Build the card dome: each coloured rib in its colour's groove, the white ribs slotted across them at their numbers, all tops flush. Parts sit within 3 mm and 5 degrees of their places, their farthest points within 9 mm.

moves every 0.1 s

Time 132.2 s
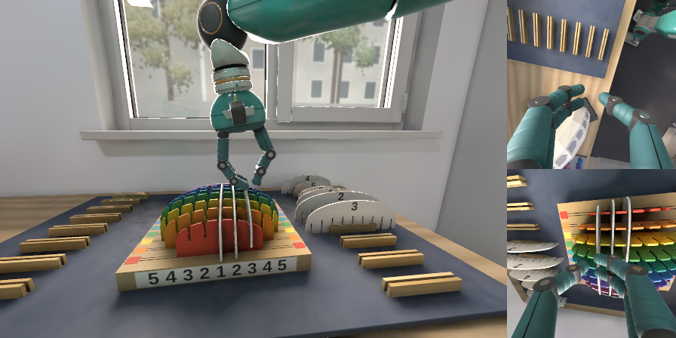C512 R498518327515598511402517488007t500488646i512511647m488511646e556456289 L389486283498600506525506403020t500519645i512482647m488482647e363452215 E512512

hold
hold
hold
R500501500
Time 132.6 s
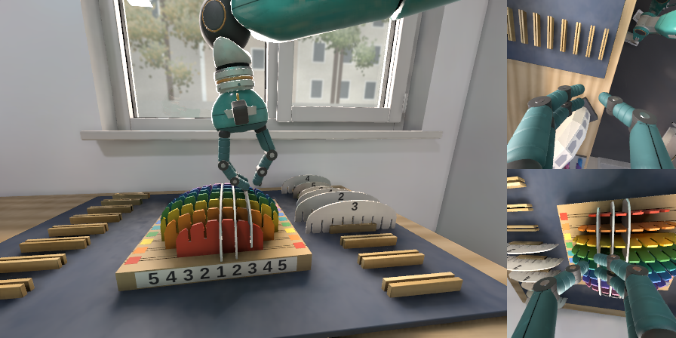C512 R498518327515598511402516488007t500488646i512511647m488511646e557456289 L389486283498600506525506403020t500519645i512482647m488482647e363452215 E512512

R500502499
R500504499
R500505500
R500505500
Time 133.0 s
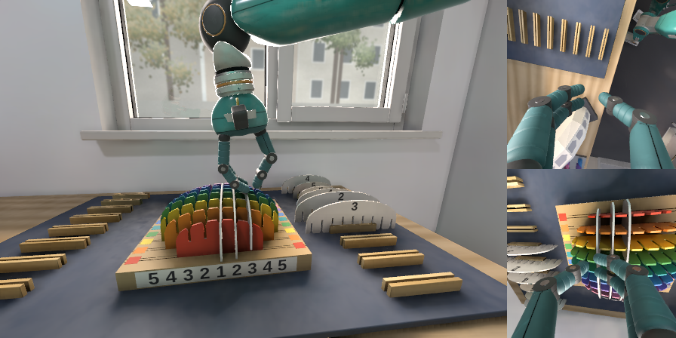C512 R498520326515598511402516488006t500488646i512511647m488511646e557456289 L389486283498600506525506403020t500519645i512482647m488482647e363451215 E512512

R501505500
R501505499
R500505499
R500504500m500500501
